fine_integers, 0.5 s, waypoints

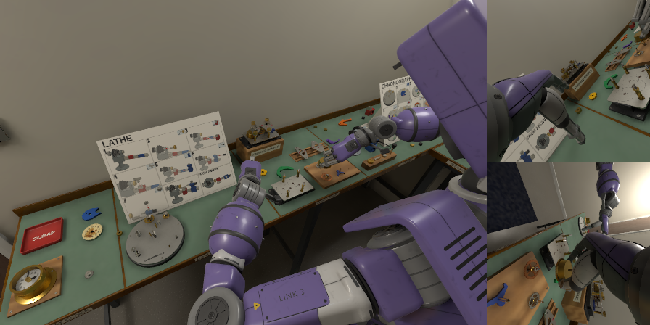R 487 -98 110, 58 19 -79, -26 96 4, 25, tips 15 18 124, 16 73 125, 6 44 66, -10 42 59. L 527 205 118, 42 -19 -89, -75 48 -45, 96, tips 15 12 123, 24 -105 124, 6 -106 125, -10 -40 66. Base. Camera 31 498 713, 66 -34 -67, -46 -89 0
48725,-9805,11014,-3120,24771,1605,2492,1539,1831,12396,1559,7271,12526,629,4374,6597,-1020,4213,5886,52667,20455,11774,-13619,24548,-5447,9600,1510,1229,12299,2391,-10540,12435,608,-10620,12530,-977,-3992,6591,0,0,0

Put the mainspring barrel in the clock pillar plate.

50158,7487,10197,-2968,24742,1768,1018,1638,2432,12296,1564,6762,12456,627,4376,6588,-1016,4136,5934,52654,20470,11767,-13608,24544,-5432,9600,1501,1196,12309,2354,-10556,12428,546,-10622,12529,-979,-3992,6581,3,7,-1
